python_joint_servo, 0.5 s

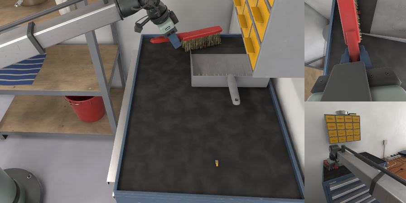R joints -63 102 227 252 2 -76 -4, 525 940 40, 17 40 -90, 92 -40 0, 26. Camera 1136 344 644, -54 41 -74, 65 76 -6
arm.servo_j([-1.097, 1.774, 0.227, 0.252, 0.029, -1.329, -0.064])
arm.gripper.move(0.026)

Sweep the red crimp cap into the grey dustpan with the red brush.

arm.servo_j([-1.106, 1.768, 0.244, 0.270, -0.024, -1.332, 0.060])
arm.gripper.move(0.000)
